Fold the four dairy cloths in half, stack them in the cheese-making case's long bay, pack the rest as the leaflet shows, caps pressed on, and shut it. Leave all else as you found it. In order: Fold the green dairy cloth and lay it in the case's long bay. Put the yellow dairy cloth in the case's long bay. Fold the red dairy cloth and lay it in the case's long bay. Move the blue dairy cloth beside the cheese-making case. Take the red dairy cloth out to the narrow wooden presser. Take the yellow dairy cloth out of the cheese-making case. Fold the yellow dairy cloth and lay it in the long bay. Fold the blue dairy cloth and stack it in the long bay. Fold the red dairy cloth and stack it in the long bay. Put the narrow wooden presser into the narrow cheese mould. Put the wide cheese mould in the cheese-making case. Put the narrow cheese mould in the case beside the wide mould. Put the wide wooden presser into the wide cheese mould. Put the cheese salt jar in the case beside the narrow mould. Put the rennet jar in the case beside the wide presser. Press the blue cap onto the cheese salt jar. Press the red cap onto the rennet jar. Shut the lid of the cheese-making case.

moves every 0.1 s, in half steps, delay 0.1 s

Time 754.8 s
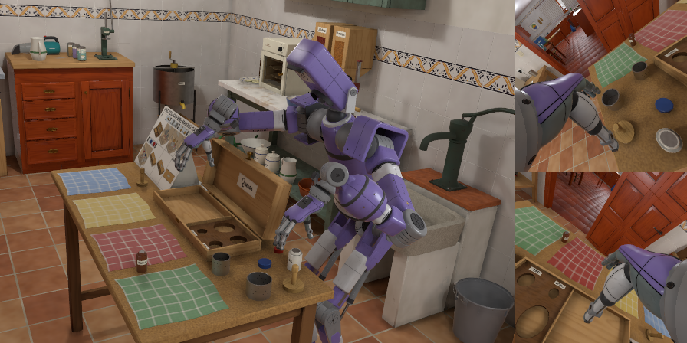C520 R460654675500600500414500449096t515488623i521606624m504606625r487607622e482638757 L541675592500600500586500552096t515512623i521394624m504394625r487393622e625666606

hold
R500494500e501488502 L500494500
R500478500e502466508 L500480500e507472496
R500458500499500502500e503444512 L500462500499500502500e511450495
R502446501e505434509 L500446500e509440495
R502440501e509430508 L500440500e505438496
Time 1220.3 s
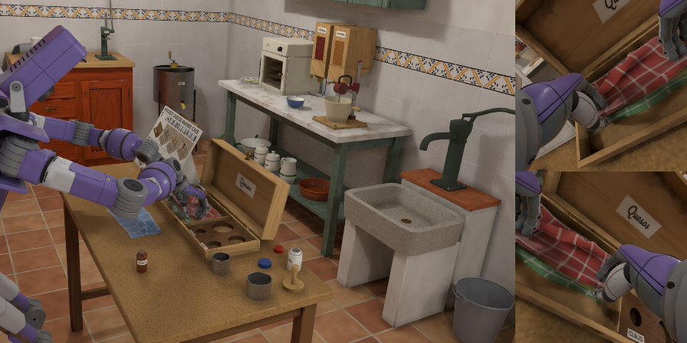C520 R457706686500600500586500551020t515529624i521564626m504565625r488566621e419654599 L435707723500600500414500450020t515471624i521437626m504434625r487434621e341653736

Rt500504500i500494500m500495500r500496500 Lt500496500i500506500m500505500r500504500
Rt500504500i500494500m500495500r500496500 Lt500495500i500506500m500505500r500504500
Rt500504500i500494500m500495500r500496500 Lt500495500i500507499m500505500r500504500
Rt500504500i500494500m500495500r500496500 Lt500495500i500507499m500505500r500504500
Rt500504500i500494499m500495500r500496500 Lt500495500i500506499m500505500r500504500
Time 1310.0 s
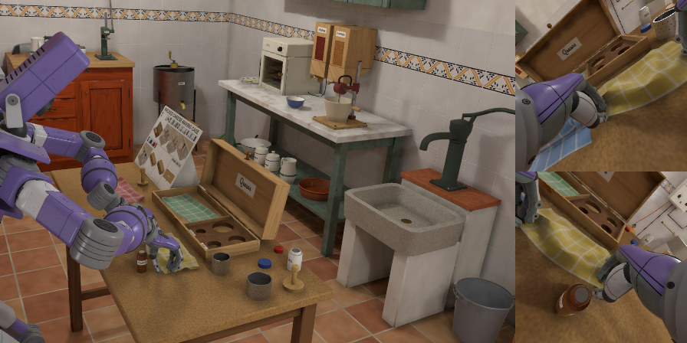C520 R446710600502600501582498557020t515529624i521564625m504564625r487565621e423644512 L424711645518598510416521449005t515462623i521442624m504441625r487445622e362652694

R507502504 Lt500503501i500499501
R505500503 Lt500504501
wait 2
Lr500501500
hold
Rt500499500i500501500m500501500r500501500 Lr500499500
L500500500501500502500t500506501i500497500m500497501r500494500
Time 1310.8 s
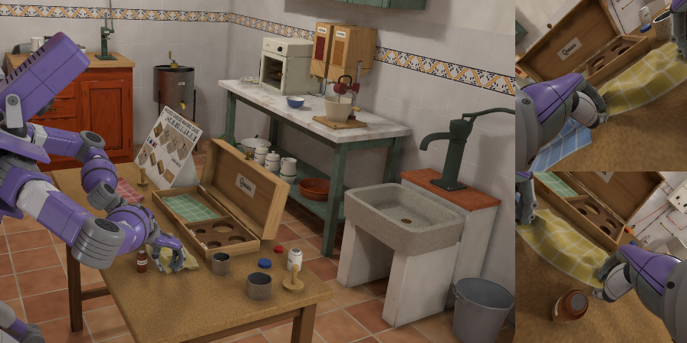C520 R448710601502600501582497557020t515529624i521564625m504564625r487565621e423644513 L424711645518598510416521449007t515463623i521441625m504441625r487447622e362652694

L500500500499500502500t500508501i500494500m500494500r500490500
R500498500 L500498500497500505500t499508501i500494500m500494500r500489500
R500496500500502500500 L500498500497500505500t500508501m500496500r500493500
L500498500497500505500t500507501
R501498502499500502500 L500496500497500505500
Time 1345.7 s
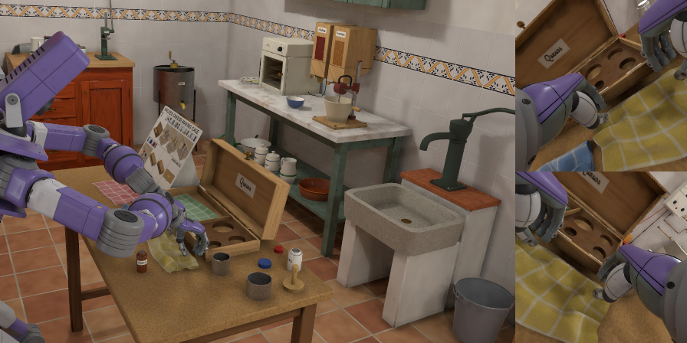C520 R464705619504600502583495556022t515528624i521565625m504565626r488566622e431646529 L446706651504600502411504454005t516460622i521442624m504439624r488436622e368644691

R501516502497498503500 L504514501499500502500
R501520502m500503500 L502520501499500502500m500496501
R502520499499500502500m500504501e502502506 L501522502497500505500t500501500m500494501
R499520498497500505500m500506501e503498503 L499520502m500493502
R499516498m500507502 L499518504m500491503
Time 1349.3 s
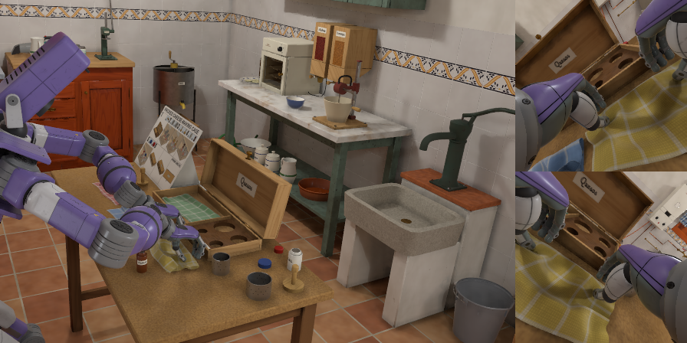C520 R463709619520597512580477555022t515528624i521565625m504566625r488566622e428650525 L445709650520597513414524455018t515470624i521437625m504436625r488436622e367650690

R500502500503500495500 L500502500503500495500
R500502500505500494500 L498502501502500493500
R500502500505502494500 L498502501502498493500
R500502500503502495500 L498502501505498494500
L499502498505500494500e505498494
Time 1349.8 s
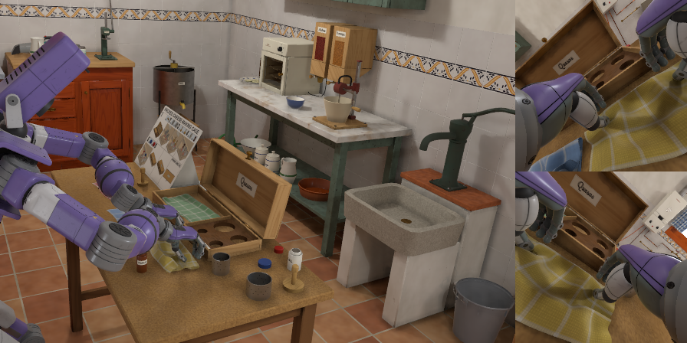C520 R463709619525596514580472553022t515528624i521565625m504566625r488566622e427652525 L445710650526595515416530455018t515470624i521437625m504436625r488436622e366651690

R499502498503500497500t501500500 L499502498503500495500
R499504498503502495500 L500502500503498495500
R498504499503502497500 L498504499503498495500
R495504497503502497500 L495504497501498496500
R490504495 L490504495501498498500t500501501
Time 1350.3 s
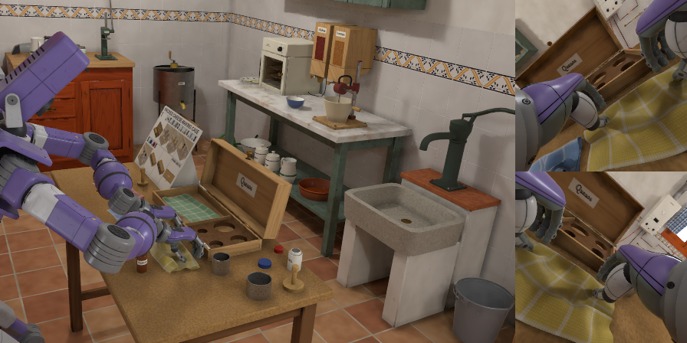C520 R462709618528595517579468552021t515529624i521565625m504566625r488566622e426653524 L444710650530594518418535455017t515469624i521437625m504436625r488436622e367652689

R488504493500502500500 L485504492
R485502492 L483502491500498500500t500504501
R485502490t500497501 L483502491
R485502490500502500500t500496501 L485502490t500506501
R487502491 L487502491501498502500t500506501
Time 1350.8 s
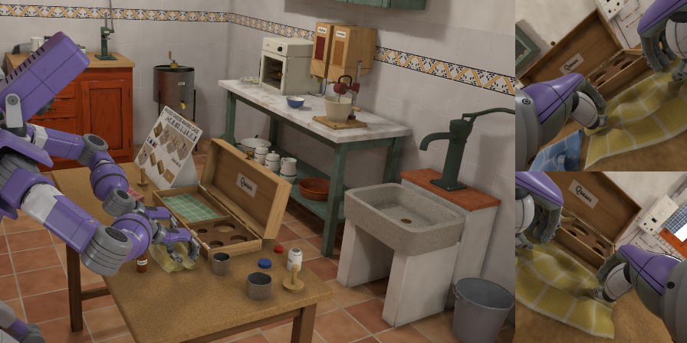C520 R459710616528594517580467551019t515531624i521565625m504566625r488566622e425654522 L441710648531593518419536454015t515467624i521437625m504436625r488436622e366653689

R493500496499502502500t500495501 L492500494499498502500t500507501
R498500499497502503500t500494501 L497498497497498505500
R500498500495500504500 L499498498498500507500t500507502
R501496502495500504500t499495501e509488508 L502496499498500507500
R501496502495500504500 L502496499496500507500t500506501
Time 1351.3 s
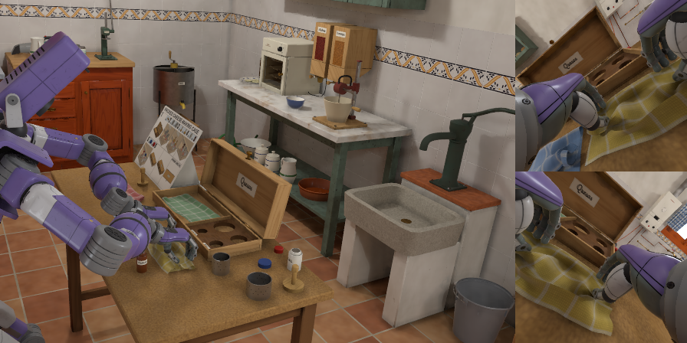C520 R458709615525596515581470551023t515528624i521565625m504566625r488566622e425653521 L439709647528594517418533454019t515470625i521437625m504436625r488436622e366653690

R501496502497500503500 L502496499496498507500
R500496500497500503500t500501500 L500496500498498507500t500503500
R502496501497500503500t500503499 L502494499498500507500
R502496501497500503500 L502496501498500507500t500497500e505486503
R502496501497502503500 L502496501497500505500t500496499
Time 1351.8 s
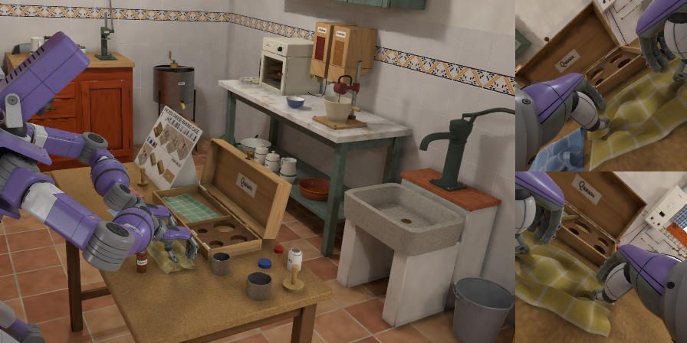C520 R458708616521597513581475553024t515527625i521565625m504566625r488566622e426651522 L439708646523596514416527454023t515475625i521437625m504436625r488436622e366652690

Rt500501500 Lt500496499
R500498500498500501500 L500498500499500502500
R500500500
hold
hold
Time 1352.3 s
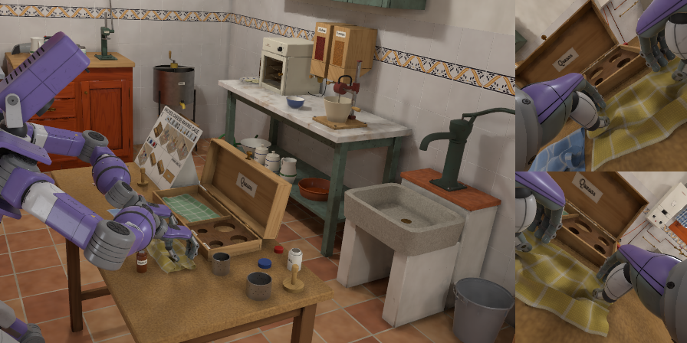C520 R458708615519597511582477553022t515528624i521565625m504566625r488566622e427650522 L439708647521597512415524453019t515470624i521437625m504436625r488436622e366650691

hold
R498494501r500499500 L498494499t500502500i500498500m500498500r500498500
R498488499t500505499i500498499m500498499 L496488499
R496484495499502502500t500501500i500499500m500499500 L493484498499498502500
R496484493497502505500t500504499i500498500m500499500 L489486499499498504500
R495490491494502508500t501507498i500496499m500498499 L484490501497498505500
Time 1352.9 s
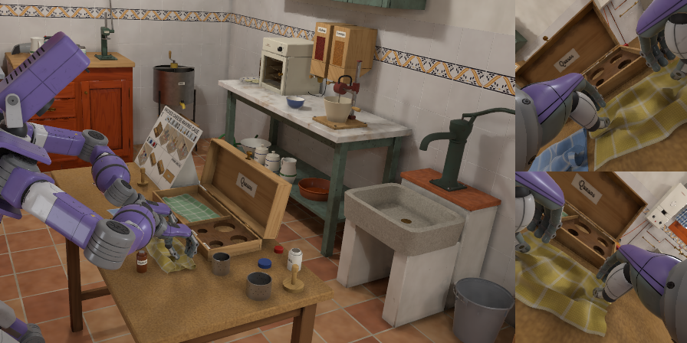C520 R457706615519598511582478553018t515531624i521564625m504564625r488565622e427649522 L438706646520597512415523453022t515472624i521435625m504434625r488434622e366649691

R495494489493502511500t500499500i500500501m500499500 L479494500496498507500
R494496487493502511500i500501500 L479498500494498508500
R496498487493502511500m500501501 L479498500494498508500
R497498488495502510500i500501500 L477498501496498507500
R495498489495502512500 L478500502496498507500
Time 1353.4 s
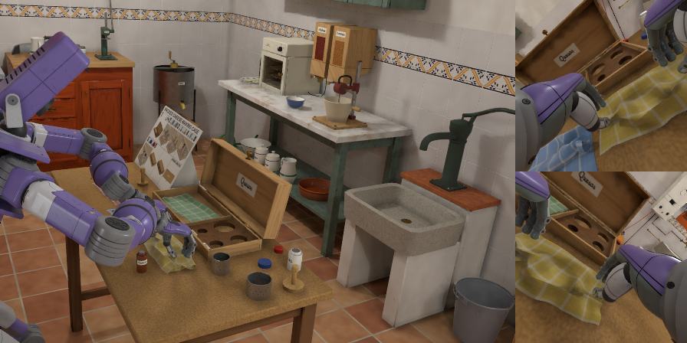C520 R455704612511599505584488552018t515531624i521563625m504564625r488565622e427647521 L433704646514599508415516451023t515472624i521435625m504434625r488434622e364649693

R494500487493502512500 L477500501496498507500
R494500487493502511500 L479502498494498508500e494494508
R493504490496500507500 L480504497
R491506492497500505500 L485508498499498504500
R491508492 L489508497
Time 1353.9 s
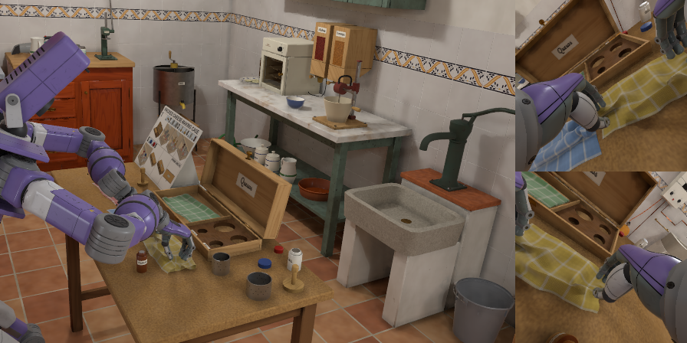C520 R453704609501600501586499551019t515530624i521564625m504564625r488565622e427645520 L427705646508600504415509449023t515472624i521435625m504434625r488434622e362648695

R493508496 L493506496
L495504497
hold
R500500500
hold
hold
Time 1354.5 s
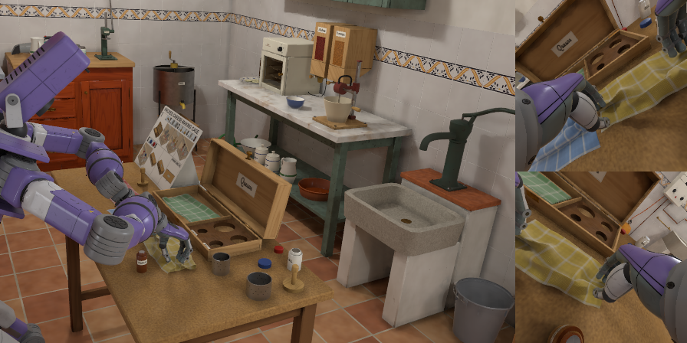C520 R452706608500600500586500551019t515530624i521564625m504564625r488565622e427645520 L425706645507600505415508448023t515472624i521435625m504434625r488434622e362649695

R499502498 L498502499
R499504498 L497506497
R500508500501500498500 L494510495
R500510500 L493512496
R500510500 L496512499
R500510500 L502514501
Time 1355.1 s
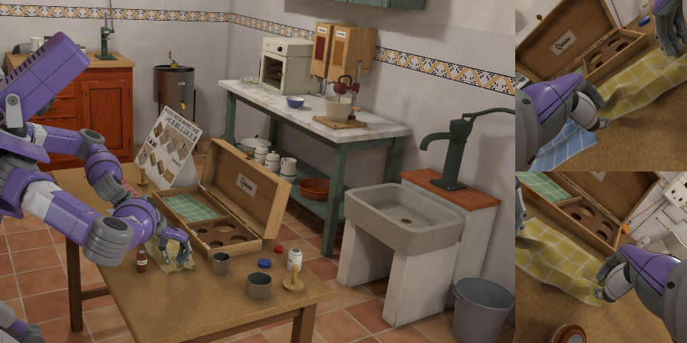C520 R452707607501600500586499551019t515530624i521564625m504564625r488565622e427646520 L424708645507600505415508448023t515472624i521435625m504434625r488434622e362650695

R500512500 L506516505
R500512500 L506514505
R500510500 L505510503
R500506500 L504506501i500499501
L502508501
